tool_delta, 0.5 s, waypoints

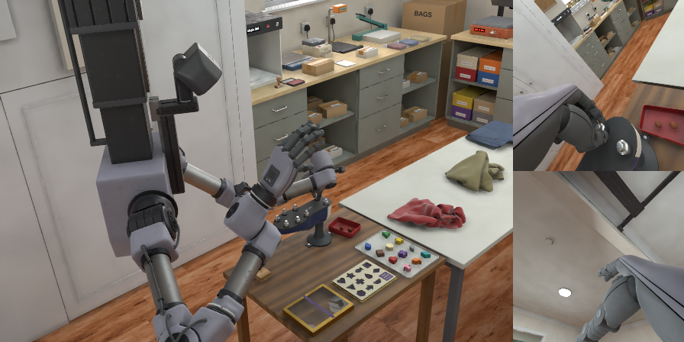R 89 512 1088, 84 -9 53, 4 -97 -23, 96, tips 15 -12 123, 26 105 124, 5 106 125, -16 106 122, -40 102 103. L 169 1041 1773, 0 100 0, 19 0 -98, 10, tips 15 -33 124, 21 -58 126, 5 -58 125, -11 -40 59, -27 -38 54. Base. Camera 1232, -3 46 89, 100 7 0

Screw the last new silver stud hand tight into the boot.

R500500500500500500500i500500500r500500500 L499501500500500623490t503478491i499514494m500509495r500499497l500498497 B500500500
